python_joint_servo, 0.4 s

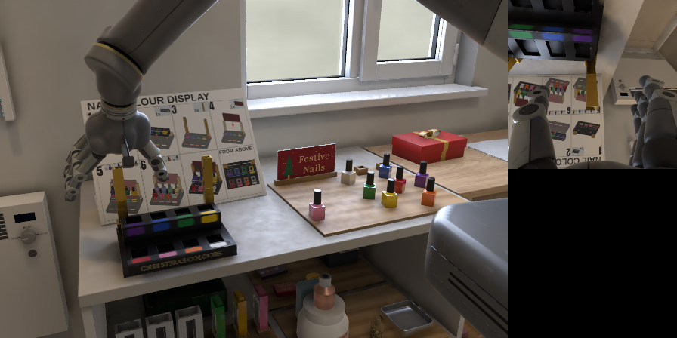R joints -54 50 -6 75 -30 38 -43, 620 548 949, 47 14 -87, -18 98 6, 152, tips 0 -90 177, 30 90 178, 0 89 178, -30 90 178. Torso joints 774. Camera -232 450 1260, 92 -20 -34, -21 -98 -1
arm.servo_j([-0.934, 0.867, -0.110, 1.308, -0.528, 0.658, -0.758])
arm.gripper.move(0.152)
arm.move_thumb(0.000, -0.090, 0.177)
arm.move_index(0.030, 0.090, 0.178)
arm.move_middle(0.000, 0.089, 0.178)
arm.move_ring(-0.030, 0.090, 0.178)
torso.move(0.774)

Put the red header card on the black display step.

arm.servo_j([-0.891, 0.779, -0.091, 1.320, -0.528, 0.743, -0.833])
arm.gripper.move(0.126)
arm.move_thumb(0.000, -0.076, 0.176)
arm.move_index(0.030, 0.071, 0.178)
arm.move_middle(0.000, 0.071, 0.178)
arm.move_ring(-0.030, 0.070, 0.177)
